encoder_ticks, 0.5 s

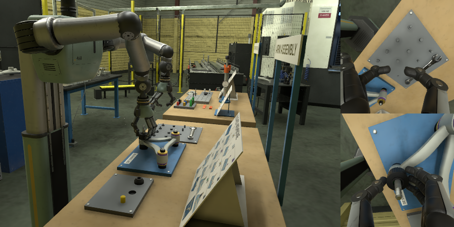R joints 102 -13 -125 101 -52 4 -151, 377 90 80, 3 -1 -100, 99 -12 3, 47, tips 0 -33 145, 23 26 147, 0 32 147, -23 26 146. L joints 109 81 -121 124 -79 -4 -5, 371 414 149, -1 0 -100, 72 70 -1, 27, tips 0 23 129, 23 -101 131, 0 -21 130, -23 -102 129. Torso joints 854. Base. Camera 857 -1073 499, -28 93 -24, 96 29 3
3210,1902,630,3197,1453,2090,328,47,0,-33,145,23,26,147,0,32,147,-23,26,146,3284,2970,673,3453,1153,1999,1996,27,0,23,129,23,-101,131,0,-21,130,-23,-102,129,854,0,0,2048

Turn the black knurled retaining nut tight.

3186,1915,654,3191,1418,2075,491,27,0,15,120,23,1,138,0,-1,136,-23,2,138,3284,2969,673,3453,1153,1999,1997,27,0,23,129,23,-103,129,0,-21,130,-23,-102,130,854,0,0,2048
